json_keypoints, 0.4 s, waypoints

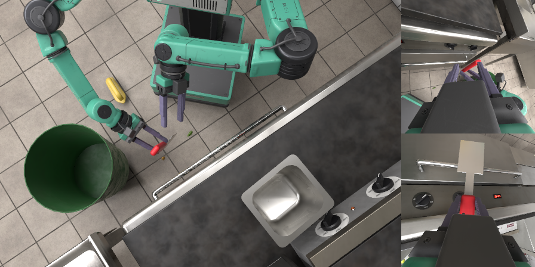R 523 -24 705, 24 74 -63, -85 47 22, 35. L 460 21 876, 75 8 -66, 52 -69 51, 45. Camera 610 134 1817, -13 -3 -99, -19 98 0
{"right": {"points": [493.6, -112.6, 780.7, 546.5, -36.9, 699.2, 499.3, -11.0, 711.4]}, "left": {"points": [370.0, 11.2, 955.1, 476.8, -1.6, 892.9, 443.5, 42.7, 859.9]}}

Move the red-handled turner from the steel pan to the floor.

{"right": {"points": [463.0, -164.6, 737.8, 537.9, -105.3, 661.7, 518.3, -70.5, 683.1]}, "left": {"points": [412.7, -21.7, 1004.0, 511.2, -29.0, 928.5, 465.0, -1.1, 893.1]}}
